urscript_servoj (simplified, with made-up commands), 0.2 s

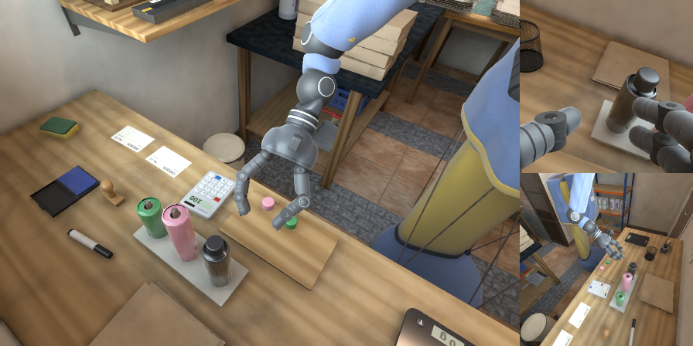R joints 145 24 105 127 70 -16 -153, 514 -769 1092, 77 -17 -62, -8 -98 17, 47, tips 0 -36 176, 15 34 178, -15 34 178. Torso joints 657. Base. Camera 816 -704 1572, -63 -16 -76, -28 96 4
servoj([2.5235, 0.4137, 1.8329, 2.2098, 1.2180, -0.2745, -2.6741])
rq_move(176)
set_thumb([0.000, -0.036, 0.176])
set_index([0.015, 0.034, 0.178])
set_middle([-0.015, 0.034, 0.178])
set_torso([0.657])
set_base([0.000, 0.000, 0.0000])

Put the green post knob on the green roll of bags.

servoj([2.5086, 0.4417, 1.8304, 2.3072, 1.2059, -0.3600, -2.7396])
set_middle([-0.015, 0.033, 0.179])
set_base([0.000, 0.000, -0.0004])
